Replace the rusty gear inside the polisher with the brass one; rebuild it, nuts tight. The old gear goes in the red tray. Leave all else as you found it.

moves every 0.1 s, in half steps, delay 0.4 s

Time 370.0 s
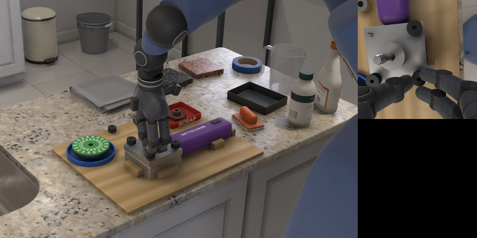C529 R492696572501599513545511411005t500483677i515513676m485508676e580567607

R503520496500600512500i500511505m500526508e489534525
R503520496502600512500i500512505m500527508e487534522
R501522494503600510500i500514506e487534522
R501518496501600510500i500516507m500501500e487532518
R503516496502600512500i500520509m500485496e491530521
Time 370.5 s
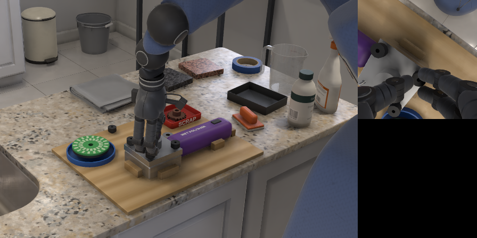C529 R492696572501599513460512409005t500483677i515510676m485512677e581571610

R503514496502600512500i500524509m500482495e491530521
R501514496502600512500i500526510m500486495e489530519
R499514496502600512500i500529511e490530517
R497508494503582510500i500531511e493514507
R497496494501546506500i500534512e502480486
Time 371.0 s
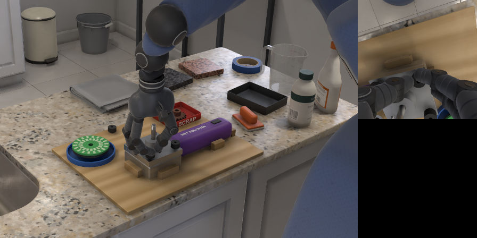C529 R493697571501599513406506465013t500483677i515504673m485533684e579576615

R497488494502498500500i500536511e508462473
R499492496501448494500i500535510e507468477
R500498498499416490500i500502500e506478485
R502496502500404488500i500483496
R502496500500402488500i500479495
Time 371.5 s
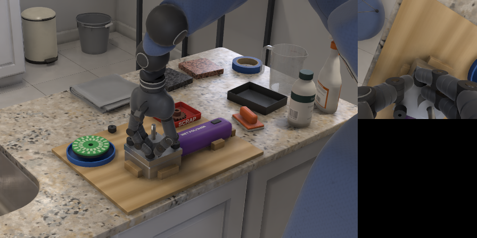C529 R493696571502599513411496544007t500483677i515508675m485517678e579578616

R500498498500402488500i500484495e504482484
R498498498500400488500
R498496498500402488500e501478480
R498498500500406488500
R498498500500408488500e497498495
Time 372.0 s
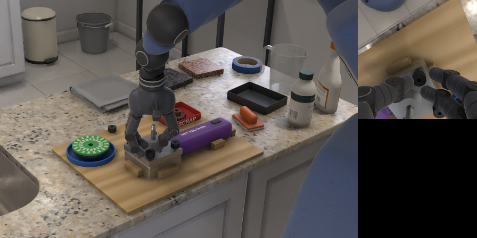C529 R493696571501599513401503487016t500483677i515527682m485516678e581571611

R498498498500406488500
R496498497500402486500
R496498497500398486500e497482479
R497498495500398488500
R499498496499428492500
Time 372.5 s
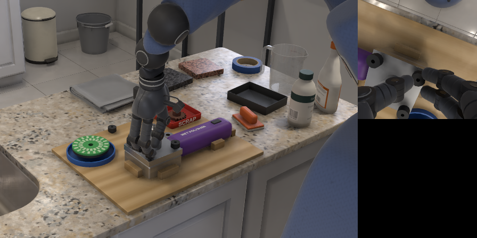C529 R493695572501599514454513412010t500483677i515516678m485516678e581566607

R500498498501468496500
hold
hold
hold
hold
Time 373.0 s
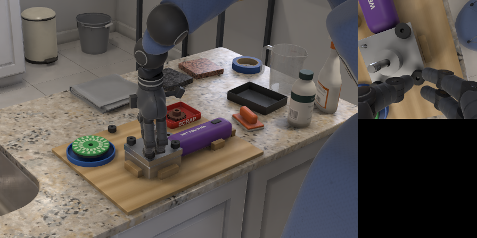C529 R492695572501599514536512407010t500483677i515516678m485516678e582562603

hold
R500500498
hold
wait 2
R500510498e494504501
R500520498500506500500
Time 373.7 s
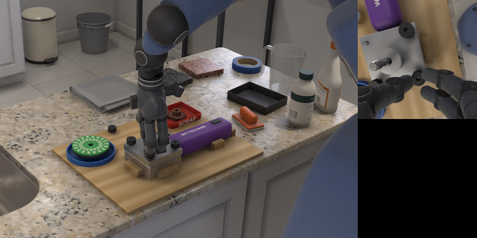C529 R492696572501599514539512409010t500483677i515516678m485516678e581562602

R500518498501540504500
R502508498501576510500e495526524
R502508498500596512500e498530528
R504506499500602514500e498530528
R505504497500602514500
R505502495500600512500m500499500e496530526
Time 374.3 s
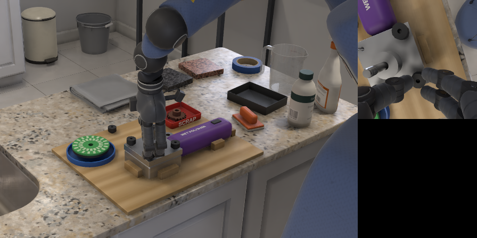C529 R492698572501599514528513405010t500483676i515516678m485516678e580563603

R501494494501574508500i500500501
R499480494501536504500t500503499i500501501m500496499
R499478494t500504499m500495499
R501486496
Rt500501500m500499500
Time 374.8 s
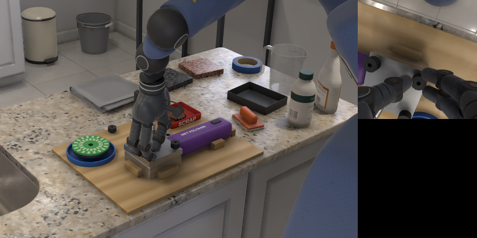C529 R493698572501599514438512423013t500481677i515515678m485519679e580570609

R500498498t500499500m500501500
Rt500498500i500501500m500502500
R500496498494500501500t500492500i500507500m500508500
R500496502486500502500
R501500506482500502500
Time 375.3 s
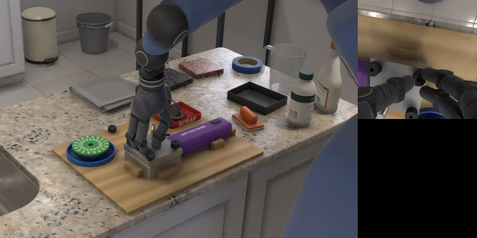C529 R493696572501599514431511428008t500484676i515516678m485514678e581569609

R501504508482500502500
R500508502486500502500
R500510498e506514515
R499512496
R499514494
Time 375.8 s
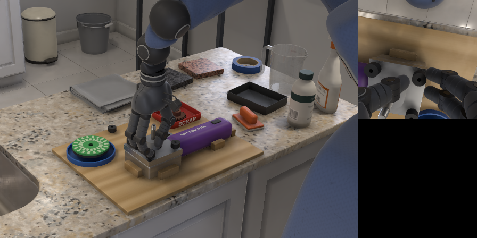C529 R493695572501600506431505427022t500477677i515522678m485521678e585572614

R500512498
hold
hold
hold
Rt500502500i500497500m500499500
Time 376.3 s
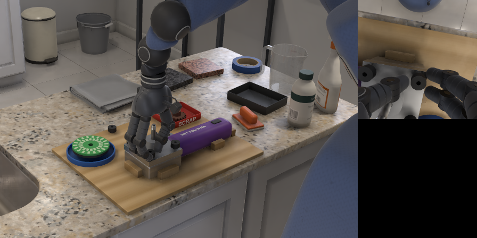C529 R493699572500600500431500427023t500476677i515522678m485522678e587576619

Rt500505500i500494500m500495500
hold
Rt500505500i500494500m500495500
Rt500505500i500497499m500495500
Rt500502499m500498499
Rt500512494i500489495m500490496
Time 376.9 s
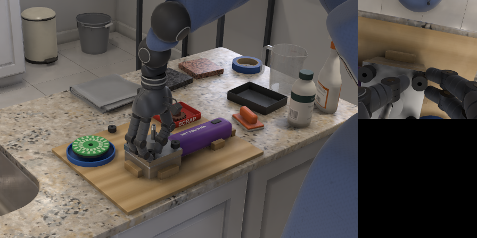C529 R493700573500600500431500427022t500477677i515521678m485522678e587577619

R501498496t500522489i500481492m500483492
Rt500527486i500477490m500479491
R501496496500516498500
R501494494500540498500
R501494494500554500500
R501494494500558500500e499512510
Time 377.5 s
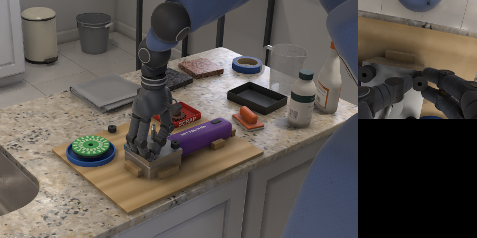C529 R493700573500600500431500427011t500483676i515516678m485517677e587577619

R501494494500560500500
R501494494502562498500
R501494496500562498500e497516510
R499496496500560500500
R501496496500548500500
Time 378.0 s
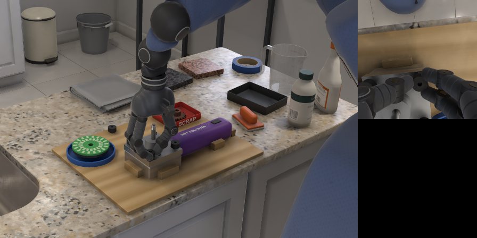C529 R493700573500600499411500454009t500484675i515515677m485516677e586579621

R501496496500534500500
R500498498500494500500i500481491m500478490
hold
hold
hold
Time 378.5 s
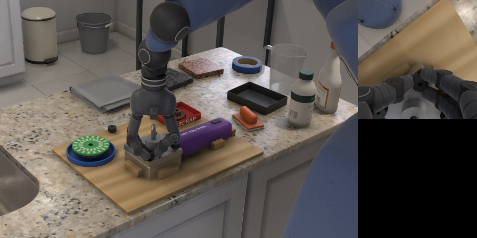C529 R493700572500600500400500500009t500483675i515514677m485517678e585583623

hold
R500498498500498500500t500518492i500486495m500485494
Rt500505498i500496499m500495499
R500496498t500499500i500501500m500501500
R500492498t500498500i500502500m500502500
R500478498t500497500i500503500m500503500
